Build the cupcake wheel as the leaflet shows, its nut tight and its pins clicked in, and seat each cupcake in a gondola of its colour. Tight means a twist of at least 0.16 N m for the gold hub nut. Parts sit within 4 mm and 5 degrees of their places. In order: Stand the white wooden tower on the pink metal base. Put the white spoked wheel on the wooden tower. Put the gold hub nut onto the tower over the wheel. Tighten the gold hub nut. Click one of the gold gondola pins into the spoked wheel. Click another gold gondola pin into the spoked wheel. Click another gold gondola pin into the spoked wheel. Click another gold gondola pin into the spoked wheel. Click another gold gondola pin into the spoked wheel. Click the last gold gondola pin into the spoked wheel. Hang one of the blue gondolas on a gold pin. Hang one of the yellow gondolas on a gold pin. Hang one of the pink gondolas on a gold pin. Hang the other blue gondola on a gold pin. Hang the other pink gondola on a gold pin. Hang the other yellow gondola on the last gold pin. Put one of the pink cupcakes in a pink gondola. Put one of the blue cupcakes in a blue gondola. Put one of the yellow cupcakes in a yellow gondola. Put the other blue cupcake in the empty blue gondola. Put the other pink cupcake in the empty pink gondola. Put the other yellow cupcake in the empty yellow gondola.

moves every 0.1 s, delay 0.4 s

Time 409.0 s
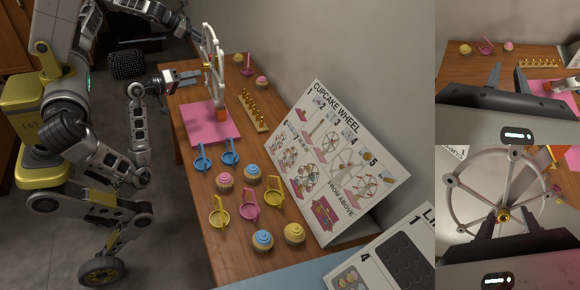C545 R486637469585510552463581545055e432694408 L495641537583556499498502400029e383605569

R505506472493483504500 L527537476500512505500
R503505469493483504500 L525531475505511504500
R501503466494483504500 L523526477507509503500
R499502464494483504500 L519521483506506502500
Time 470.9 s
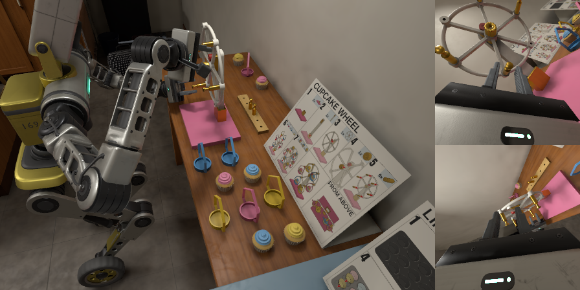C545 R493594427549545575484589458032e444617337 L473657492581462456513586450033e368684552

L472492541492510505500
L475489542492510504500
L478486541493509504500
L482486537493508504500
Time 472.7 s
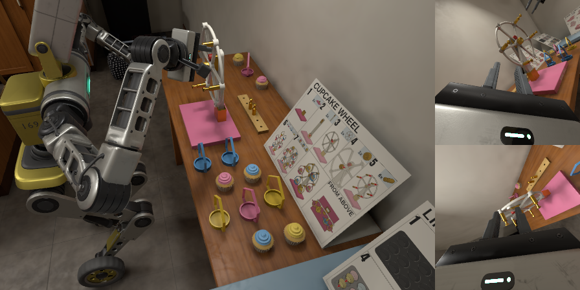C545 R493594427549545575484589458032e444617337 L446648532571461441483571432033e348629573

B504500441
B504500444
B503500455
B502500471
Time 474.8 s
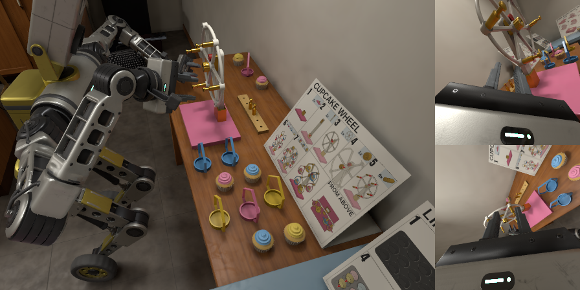C545 R485605405557551564490582444032e418619322 L487655515573473437464564432029e387638574

R501532525488487494500 L532515504499491516500
R503534528488487493500e518501511 L529514501499492517500
R505537530488488492500 L525513496499495518500
R506539532488488492468 L521511492499498518500
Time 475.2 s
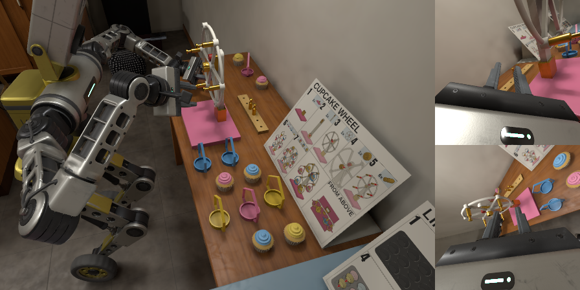C545 R484617415548558566511571430032e424621325 L503662518586490449462555425029e392647572

R506540531488488492500 L516508489499500518500
R504538528489489491500 L513507487498501518500
R500536524489489491500 L511505487499502518500
R497534520488489491500 L510503489500502518500
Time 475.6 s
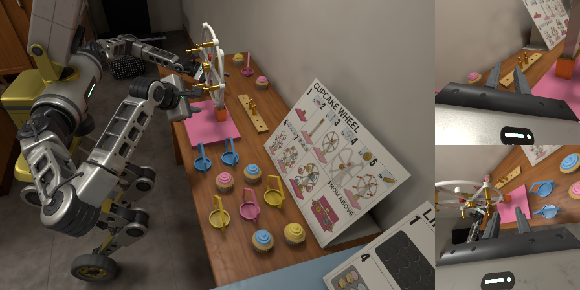C545 R486631426543564564530556423032e433623332 L513667517589510456456543421029e399655569

R493532515487490490500 L508501490500503518500
R489530511487491490500 L507500492500504518500
R486530507488491491500 L506499493501504517500
R485532505488491491500e506505507 L506499494501504516500
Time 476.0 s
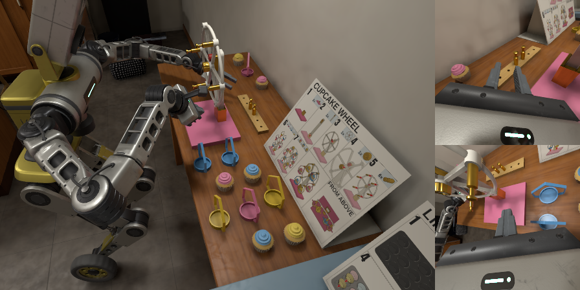C545 R486650439541570558553534422000e442626339 L520670511581536454443526422029e409656565

R489535505490493492500e507508508 L506499494501504515500
R494537506493495494500e506513508 L506501493502503513500
R499533505496497497500 L507504492501502510500
R501525505498498499500 L508505492501502507500
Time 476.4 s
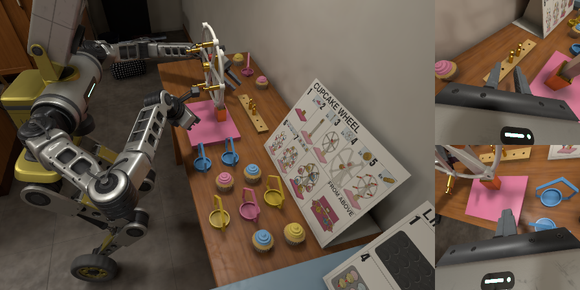C545 R482662443544574552566513426000e446628344 L522670508568554450435512425029e420654560

R502517503 L507507494
R502510502 L505504496500500501500
L502502498
R500501500
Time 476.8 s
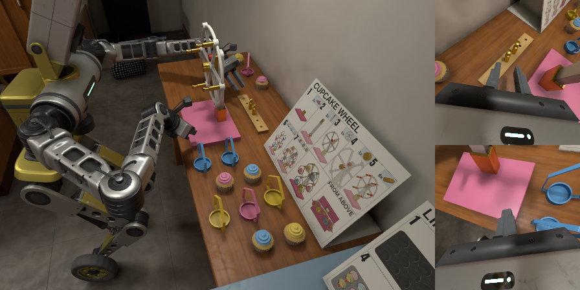C545 R479677445546575548571501430000e448634347 L525671505555565448430501429029e429651555

hold
hold
hold
L505505496
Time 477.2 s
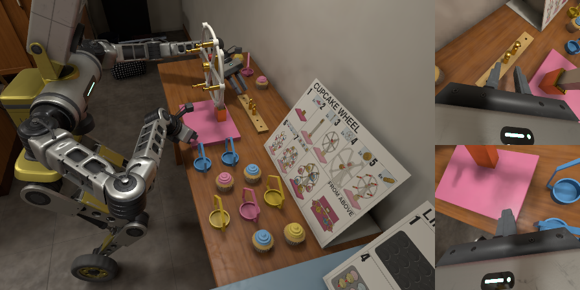C545 R480681446546575548572500430000e448636348 L527672503553567448430500429029e431652553

L511511491
L515516487
L516518485
L515517487
L512513490
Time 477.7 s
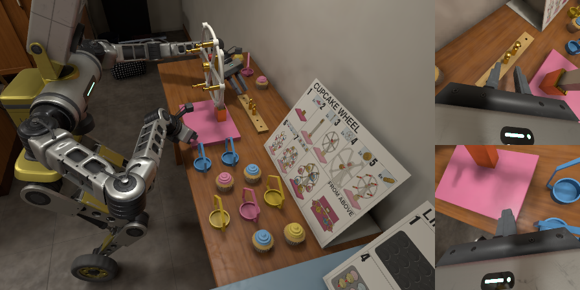C545 R480681446546575548572501430000e448636348 L528674502553567448430500429029e433653551

L507509493
L504506495
L502503498
L501501500
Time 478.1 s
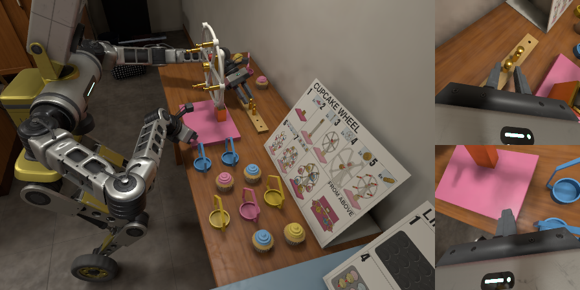C545 R480681446546575548572501430000e448636348 L535682496553567447429500429029e438655544

hold
L500500500500500500472
hold
hold
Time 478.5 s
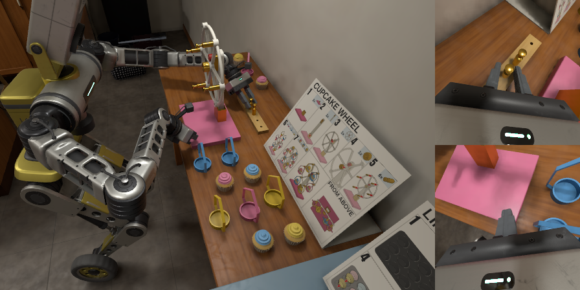C545 R480681446546575548572501430000e448636348 L537684494553567448430500429029e439656543

hold
hold
hold
L500494500
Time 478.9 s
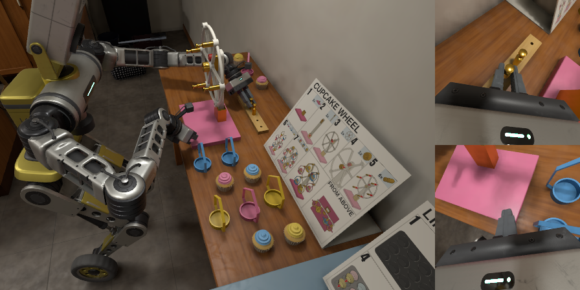C545 R480681446546575548572501430000e448636348 L537684494553567448430500429015e439656543

L500487500
L500482500
L500480501
L498480505502501499500
L495479510504503497500
L491475518507505495500
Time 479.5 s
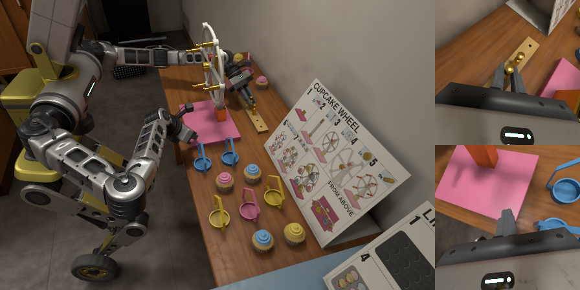C545 R480681446546575548572501430000e448636348 L537679494553567448430500429015e439654543

L488469525510506492500
L485464529512507491500
L484463532513507490500
L484463532513507490500
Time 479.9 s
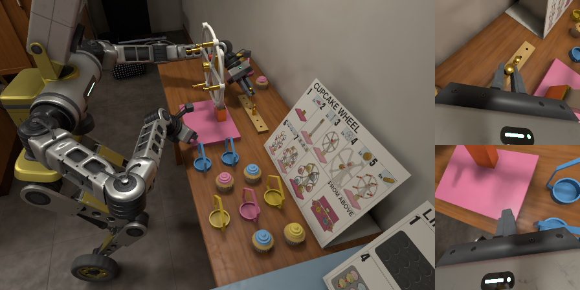C545 R480681446546575548572501430000e448636348 L534667500554568451426510433015e438649547

L484464530513508490500
L482464526514508490500
L481464522513508490500
L479464516512508490500
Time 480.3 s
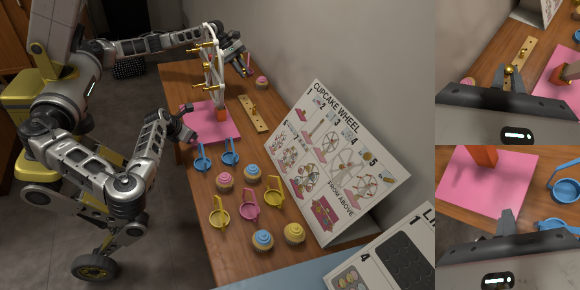C545 R480681446546575548572501430000e448636348 L527651514560568458423534446015e431642556

L477465510512509490500
L475465503512509489500
L474465497512509489500
L472465491512510489500
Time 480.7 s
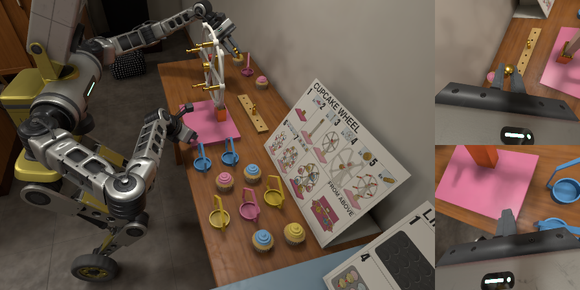C545 R480681446546575548572501430000e448636348 L519637523565566463424553462015e424636562

L470467486511510490500
L469467480511510490500
L468468475511511489500
L468471473510511489500
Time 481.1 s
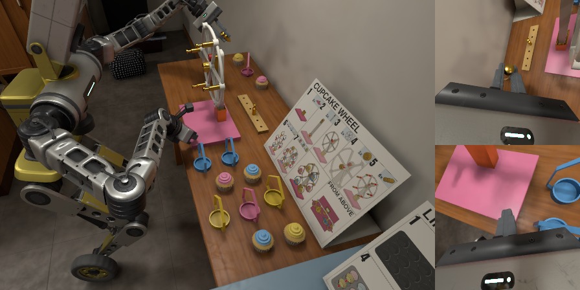C545 R480681446546575548572501430000e448636348 L507621522571561465431571484015e417632566

L468474473510510490500
L469477472511510489500
L471482472511510489500
L473488472510510489500
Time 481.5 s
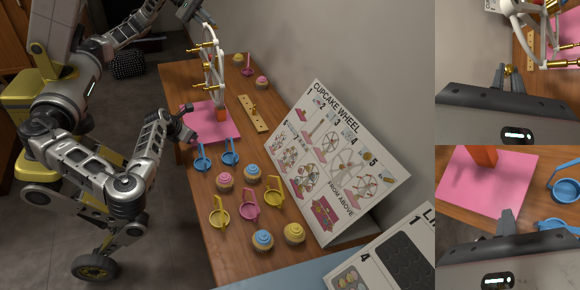C545 R480681446546575548572501430000e448636348 L493607512575555463443582507015e415628567

L475494472510509488500
L479500473510508488500
L484505475509508490500
L492506480508507491500
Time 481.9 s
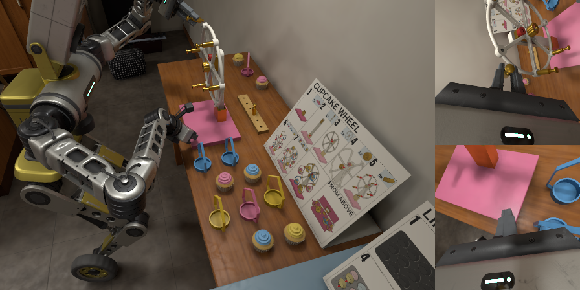C545 R480681446546575548572501430000e448636348 L480599499578548461461587529015e417624567

L499505486507505493500
L506504492505503495500
L512503496503502496500
L512502500
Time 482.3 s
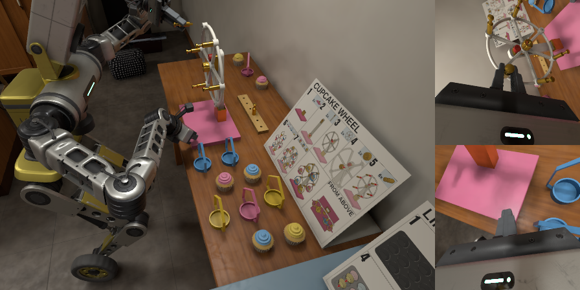C545 R480681446546575548572501430000e448636348 L473600488581540458480587545015e418624566

L508501502
L504500501
L502500500
L501500500
